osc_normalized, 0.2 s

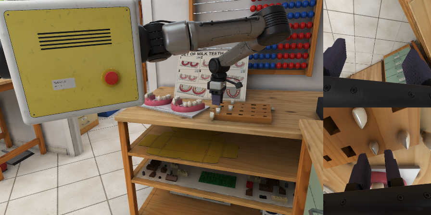R 227 -594 848, 3 2 -100, -63 78 0, 26. L 449 15 1140, 0 0 -100, 0 -100 0, 94. Base. Camera -673 18 1196, 89 -32 -32, -36 -93 -6

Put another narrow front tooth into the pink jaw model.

[0.006, 0.001, -0.015, -0.023, 0.033, 0.153, 0.45, 0.000, 0.000, 0.000, 0.000, 0.000, 0.000, -1.00, 0.000, 0.000, 0.000]
